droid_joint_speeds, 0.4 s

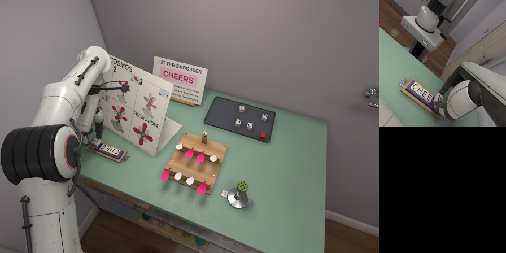R joints -29 41 67 -27 131 157, 509 322 951, -1 10 -100, -100 -3 0, 9, tips 22 44 176, 22 87 179, 10 63 92, -14 60 82, -31 59 74. Torso joints 470. Base. Camera 194 -188 1634, 58 23 -78, 37 -93 0

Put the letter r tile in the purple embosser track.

[0.00, 0.04, 0.05, 0.17, -0.19, 0.18, 1.00, 0.000, 0.000, 0.000, 0.000, 0.000, 0.000, 0.000, 0.000, 0.000, 0.000, 0.000, 0.000, 0.000, 0.000, 0.000, 0.000, 0.000, 0.000, 0.000]
